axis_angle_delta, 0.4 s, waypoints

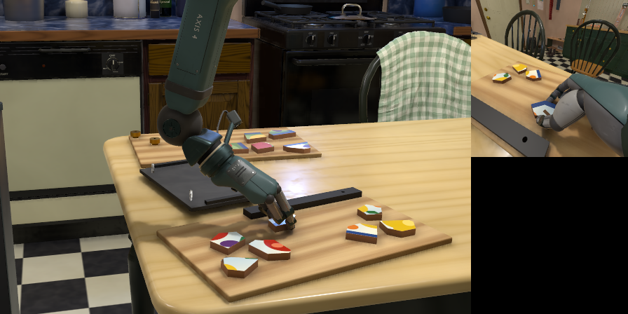R 499 -102 771, 47 33 -82, 58 -82 0, 19, tips 16 23 124, 15 71 125, 6 44 68. Base. Camera 409 -1138 1198, 1 96 -29, 100 0 2

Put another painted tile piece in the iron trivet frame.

position: 0.1 0.0 0.0; rotation: -0.49 0.57 0.66 12.9; gripper: 0.4; thumb: 0.0 0.5 -0.1; index: 0.1 -0.5 -0.1; middle: 0.0 0.0 -0.3
base: 0.0 0.0 0.0
